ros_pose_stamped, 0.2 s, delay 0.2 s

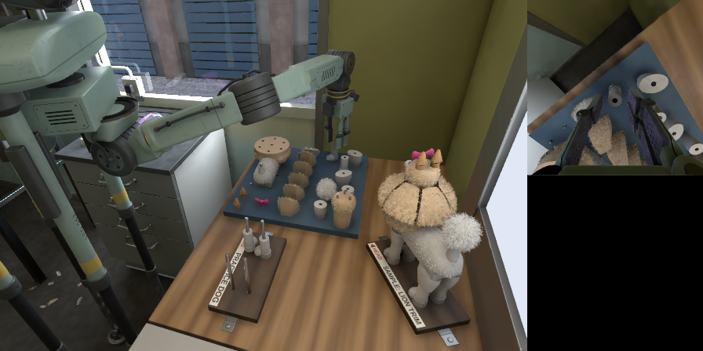R 818 185 91, 1 -1 -100, 48 -88 1, 41. Base. Camera 538 -744 631, 3 82 -57, 99 -9 -7
pose: {position: {x: 0.8178, y: 0.1853, z: 0.0906}, orientation: {x: 0.968, y: 0.249, z: 0.003, w: 0.004}}
gripper: {position: 0.0408}
base: {forward: 0.0000, left: 0.0000, turn_left: 0.000}

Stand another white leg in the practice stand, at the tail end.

pose: {position: {x: 0.8175, y: 0.1844, z: 0.0703}, orientation: {x: 0.977, y: 0.215, z: 0.003, w: 0.004}}
gripper: {position: 0.0188}
